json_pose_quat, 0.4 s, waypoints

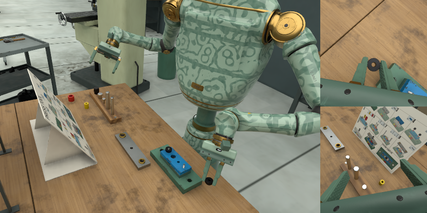R 272 -483 238, 74 36 -57, 62 -70 37, 110. L 392 247 99, 53 14 -84, 24 -97 -1, 26. Base. Camera 935 439 699, -67 -53 -52, -66 75 8
{"right": {"position": [0.272, -0.483, 0.238], "rotation": [0.005, 0.795, 0.390, 0.465], "gripper": 0.110}, "left": {"position": [0.392, 0.247, 0.099], "rotation": [0.038, -0.952, -0.117, -0.281], "gripper": 0.026}, "base": [0.000, 0.000, 0.000]}

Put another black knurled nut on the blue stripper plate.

{"right": {"position": [0.272, -0.483, 0.237]}, "left": {"position": [0.379, 0.175, 0.110], "rotation": [0.040, -0.953, -0.115, -0.276], "gripper": 0.021}, "base": [0.000, 0.000, 0.001]}
